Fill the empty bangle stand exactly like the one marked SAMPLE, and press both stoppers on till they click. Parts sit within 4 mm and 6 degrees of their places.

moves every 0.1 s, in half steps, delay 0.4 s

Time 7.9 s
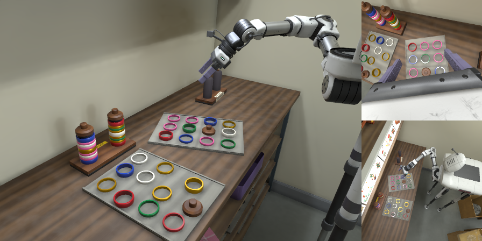C527 R522580503436577504507500600110e644537531

hold
hold
hold
R507520506500502500460
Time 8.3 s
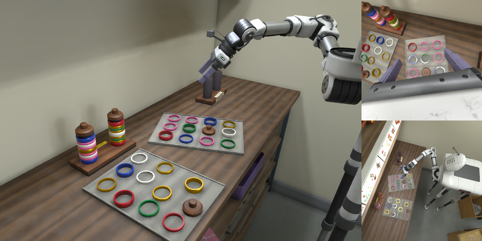C527 R522580503436577504507500600110e644537531

R514542514500504500460
R519566523500504500460
R524582525500506500500
R528590528500508500469
R528590530500508500500
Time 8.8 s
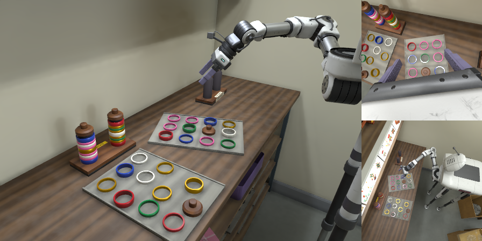C527 R523584504436577505509500600110e646539532

R528590530500508500500
R528592528500506500500
R525588527500506500500
R525580527500506500500
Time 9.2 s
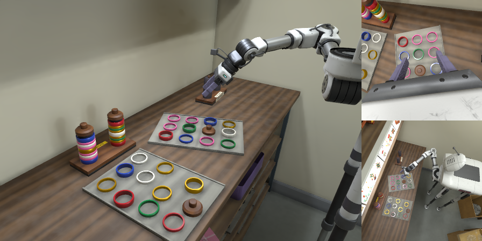C527 R528600510436577508513500599069e650545533

R519560521500506500500e516534498
R513540512e507522497
R507520506
hold
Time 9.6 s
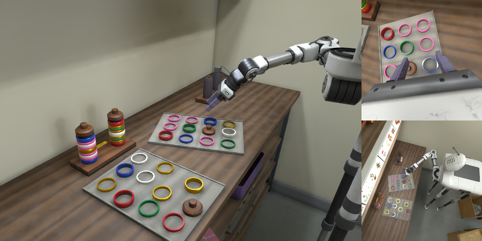C527 R534622517437577511518500598069e657561533

hold
hold
R500516500
R503532501
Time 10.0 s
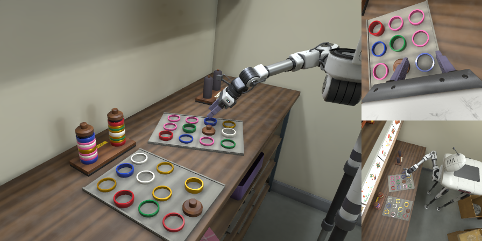C527 R536627518437577512519500598069e659564533

R503540501
R501538502
R500532500
R500522500
hold
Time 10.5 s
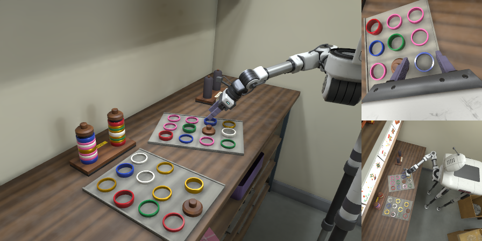C527 R536631519437577512519500598069e659568533

R500502500
hold
hold
R500500500500500500485
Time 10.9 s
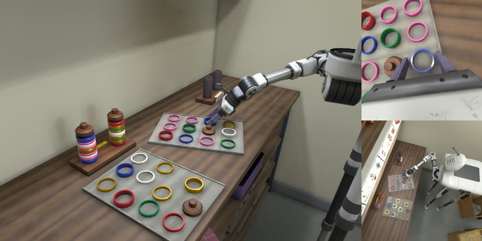C527 R536637519437577512520500598069e659572533

hold
hold
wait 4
R500500500500500500494
R500488500
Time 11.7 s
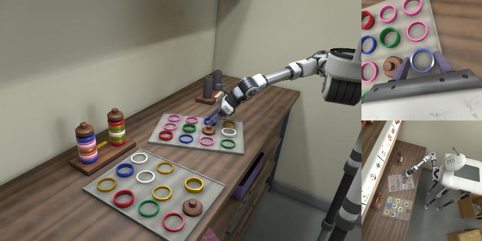C527 R536638519437577512520500598060e659572533

R500464500e503468501
R501438504
R502416512
R507410529e519422488
R510418554500502500500e521426483
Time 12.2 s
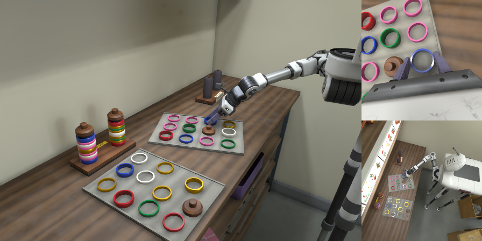C527 R536634519437577512520500598059e659569533

R513432574e529440480
R516442586
R517446590
R517446590
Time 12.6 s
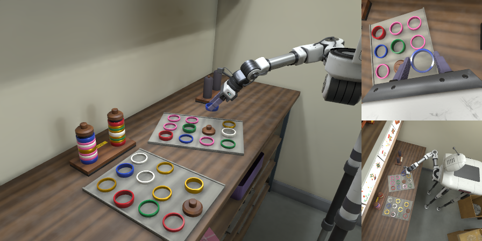C527 R537616525437577513520500598059e662554531

R518450592500502500500
R516454592
R517460594
R518468598502502499500
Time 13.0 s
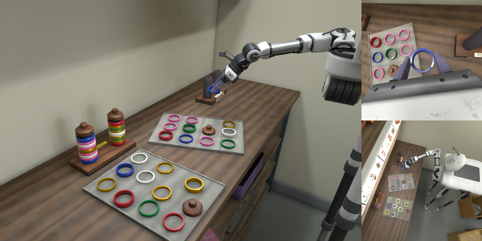C527 R541604544437577513520500598059e667548527

R519476600
R520488602500502500500
R520498602
R520506604
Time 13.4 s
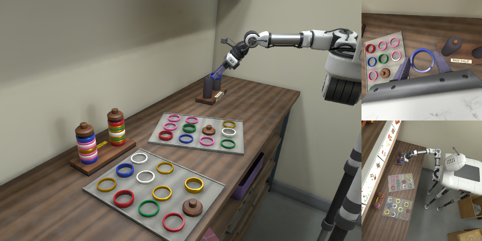C527 R545595564437577514521500598059e668550528

R520514602503502501500
R520520602503504501500
R519520600
R517518596
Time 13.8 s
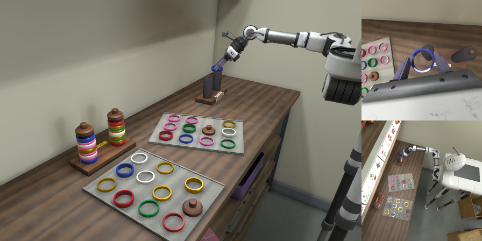C527 R548593583437577513522501598059e664554530

R514516582
R512512560
R507506534
R503502514
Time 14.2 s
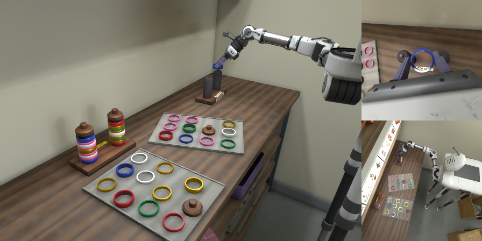C527 R552597605437576515523500597059e656561534

hold
hold
hold
R501520504
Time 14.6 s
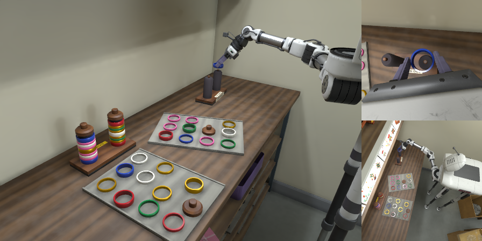C527 R555599616437576515524500597059e647564536

R502542506
R501560504
R501568502
R500582500
R500590500
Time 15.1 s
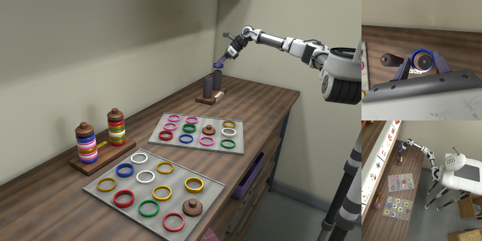C527 R555602617437576515524500597059e647566536

R499584498
R499570498
R500552500
R502536499
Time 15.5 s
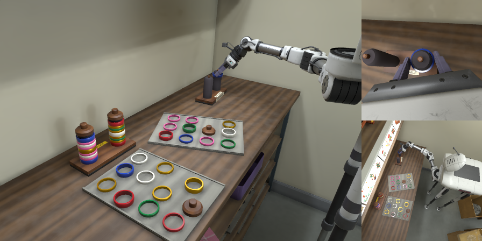C527 R555616617437576515524500597059e647572536

R502516499
hold
hold
hold
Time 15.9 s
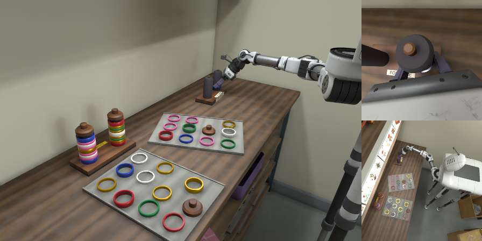C527 R555632617437576515524500597059e646581535

hold
R500500500499500498510
hold
hold
hold
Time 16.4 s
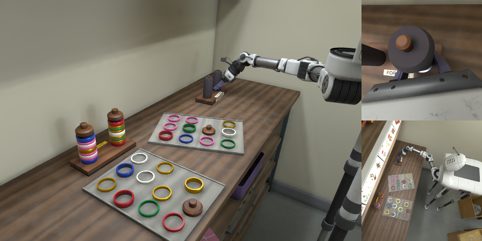C527 R555633617437576516524500597059e646582535

hold
hold
R498486501
R498462501
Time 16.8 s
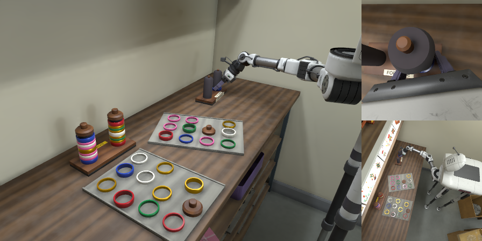C527 R555633617438577515524500597069e645581535

R500432500
R503406501
R500394500
R499390498
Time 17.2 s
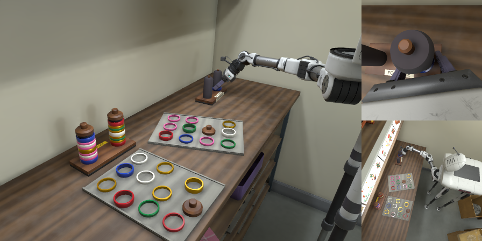C527 R555630617438577515524500597069e646579535

R490402480
R476424449500498500500
R466454421500496500500
R460480406500494500500
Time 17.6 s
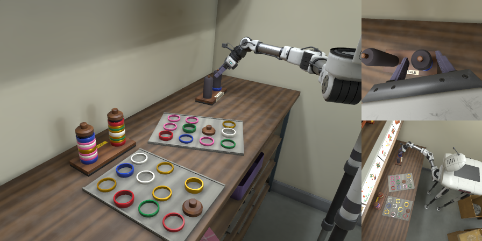C527 R555608617438577515524500597069e647568536

R457494399499494503500
R456500397498494501500
R456502397498494501500
R457506399500494500500
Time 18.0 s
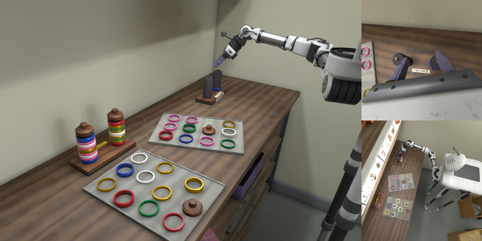C527 R550597604438577515522499598069e652562535

R457512399500494500500
R457518399498494501500
R458528401498494501500
R459538404500494500500
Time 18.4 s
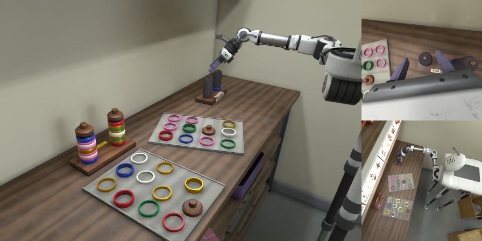C527 R539597580437577512518500598069e658557533

R461546408500494500500e476488505
R461550410500494500500
R462556412
R463558414500496500500
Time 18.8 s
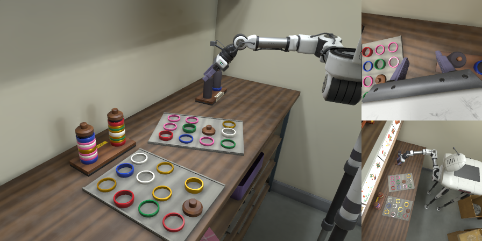C527 R531602561436577509514500599069e657555533

R465558415500494500500
R466556417498494501500
R471550430
R478536448500498500500
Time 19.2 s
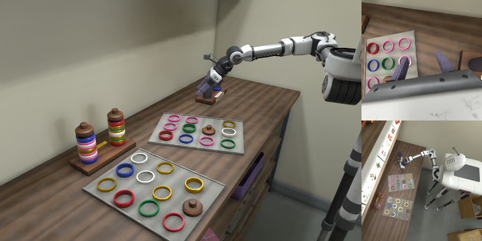C527 R522615539436577507510499599069e649554535

R488520468
R496508489
R499502498
hold
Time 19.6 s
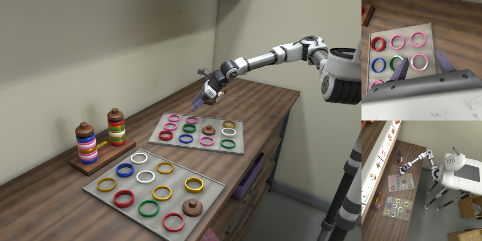C527 R516626524436576505507500600069e640560537

R500500500
R500510500
R500526500
R499540498
R499544498
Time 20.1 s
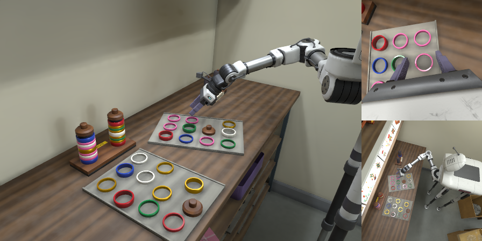C527 R515627523436576505507500600069e639561537

R500540500
R500530500
R500518500
R500508500
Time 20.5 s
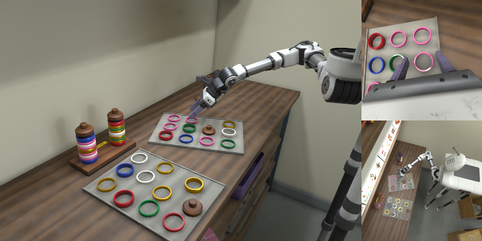C527 R515631523436576505507500600069e639564537

hold
hold
R500500500500498500486
hold
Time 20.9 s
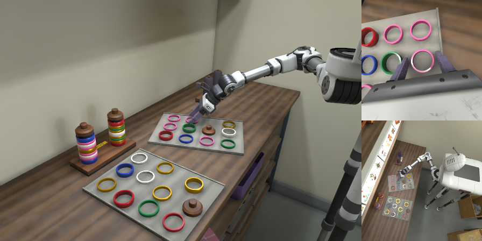C527 R515638523436576505507500600069e638569537

R500500500500500500500
hold
R500496500
R500476500
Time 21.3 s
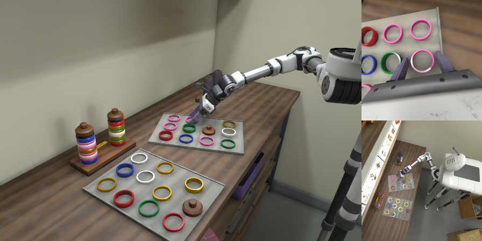C527 R515638523436576504506500600062e638569537

R501450502500500500496
R505424507
R509408518500502500500e517430494
R516412543
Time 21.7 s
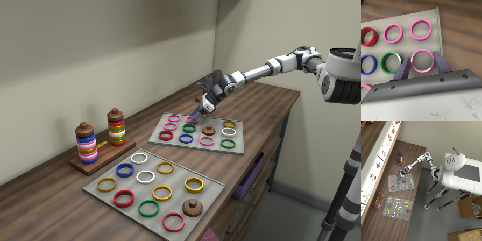C527 R515638523436576504507500600059e638569537

R525424565500502500500
R533436580500504500500
R537444585500506500500
R537446586
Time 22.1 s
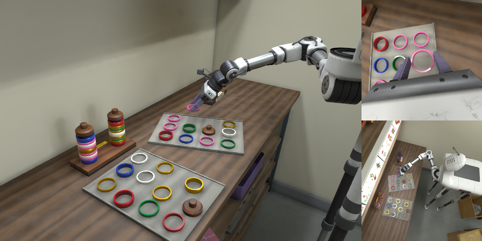C527 R516621525436576505508500600059e641558537

R535448587500504500500
R536450589500506500500
R539456590500506500500
R539464592500504500500
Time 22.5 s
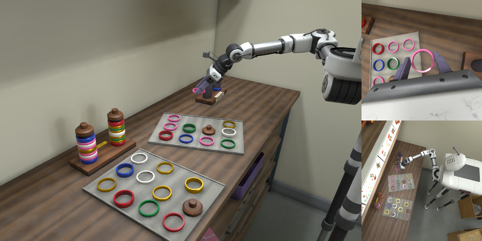C527 R523607542436576507511500599059e650550534

R539472596500504500500
R540482598500506500500
R542492598500506500500
R542502598502506499500
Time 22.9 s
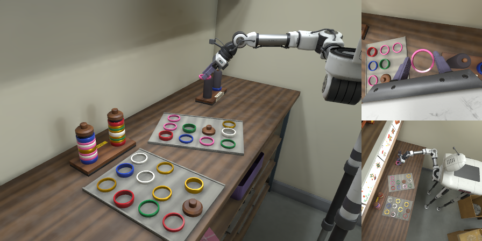C527 R533596564436577509514500599059e657551532

R542512599502506499500
R542518598500506500500
R542520598500506500500
R540520594502506499500
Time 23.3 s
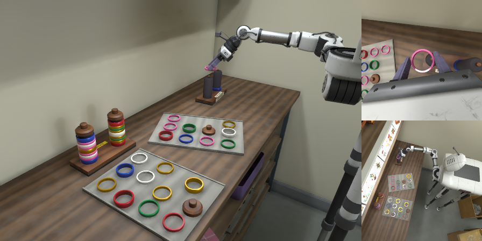C527 R541593583437577511517500598059e657554533

R538518588502506499500
R528514568
R520508546500504500500
R509504524
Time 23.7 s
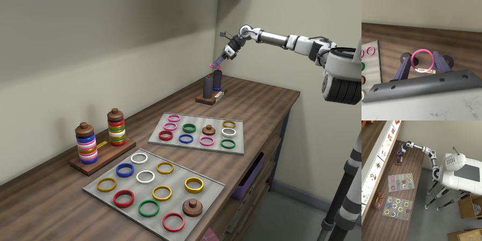C527 R551598606437577514522500598059e652561535

hold
hold
hold
R500518500
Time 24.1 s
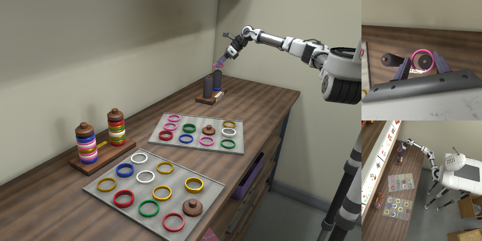C527 R555600617437577515524501597059e647563536

R500538500
R499554498
R499560498
R499572498
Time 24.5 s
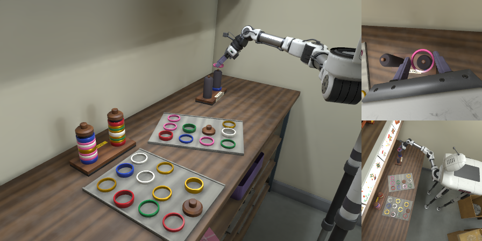C527 R555600617438577515524500597059e646563536

R500582500
R500578500
R500564500
R500544500
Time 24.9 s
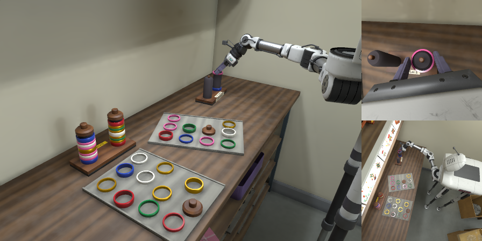C527 R555612617437577515524500597059e647569536

R500530500
R499516498
hold
hold
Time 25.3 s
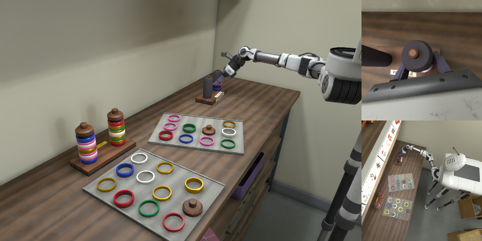C527 R555628617437577515524500597059e646578536

hold
hold
R500500500500500500510
hold
hold
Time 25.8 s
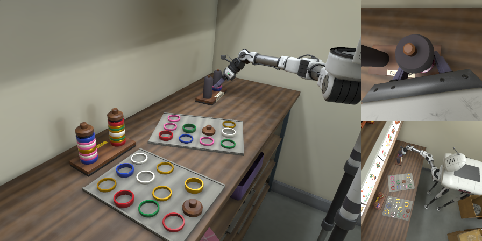C527 R555630617438577515524500597059e646579535

hold
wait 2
R501486502
R501462502
R500432500
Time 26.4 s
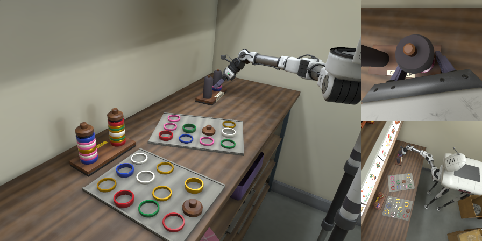C527 R555630617438577515524500597069e646579535

R500410500
R499396498
R497392493
R487410471
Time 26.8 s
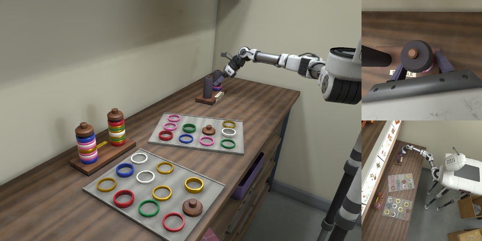C527 R555625617438577515524500597069e646577536

R473438440
R463468414
R459488404500502500500
R458498401
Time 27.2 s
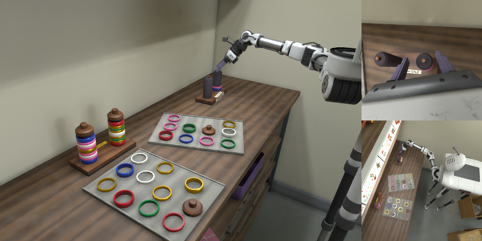C527 R554601614438577516524500597069e648564536

R460500400
R458500401
R458500401500500500500
R458502401
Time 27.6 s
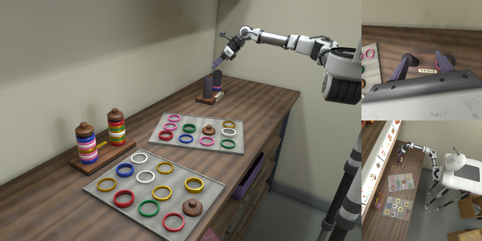C527 R547597597438577517526500597069e655559534

R458504401500502500500
R458506401
R458508401
R458512401498500501500e470464499
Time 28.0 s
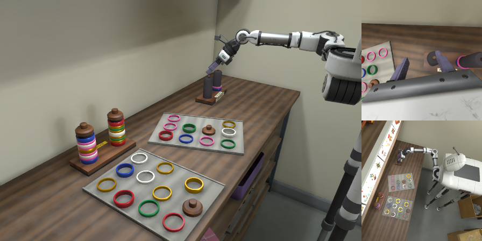C527 R536597573438577517526500597069e658551532

R458514402
R458516402500502500500
R458520402
R458522402
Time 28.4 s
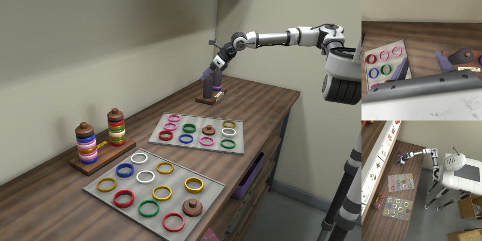C527 R528599554438577518527499596069e655545531

R458522402
R458520402500502500500
R460520402
R460522402
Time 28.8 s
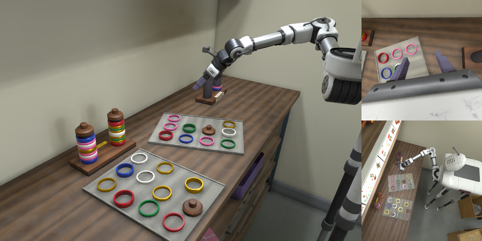C527 R519602533438576518528500596069e645539532

R458522402e412512499
R458522402500502500500e405510493
R458522402e403514488
R458522402e400518480
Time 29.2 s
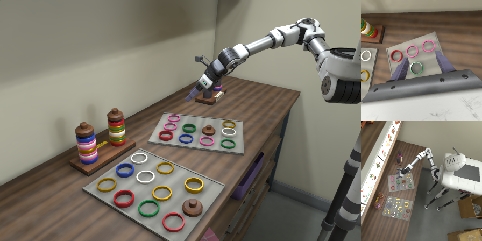C527 R511607512438576519529500596069e631540534

R458520402e400520474
R458520402500502500500e401520469
R459522404e399520459
R458522402e403520454
